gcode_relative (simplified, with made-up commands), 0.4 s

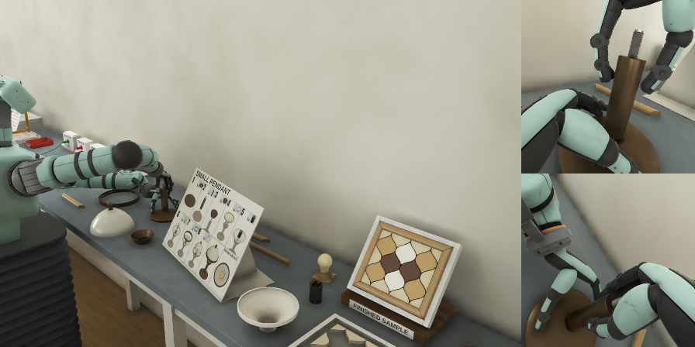R 537 -211 102, 1 0 -100, 95 30 1, 30, tips 13 18 105, 17 60 106, 3 60 106. L 537 -211 27, -38 -76 -53, -86 50 -10, 81, tips 15 8 102, 18 -89 104, 3 -90 105. Base. Camera -414 -1763 845, 65 68 -35, 72 -69 0

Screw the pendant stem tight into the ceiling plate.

T1 G91 G1 X0.0 Y0.0 Z0.0 A0.0 B0.0 C0.0 S7.8
T1 M100 (thumb) 0.2 5.1 0.0
T1 M100 (index) 0.0 -7.9 0.0
T1 M100 (middle) 0.0 -5.9 0.0
T2 G91 G1 X0.0 Y0.0 Z0.0 A0.0 B0.0 C0.0 S70.1
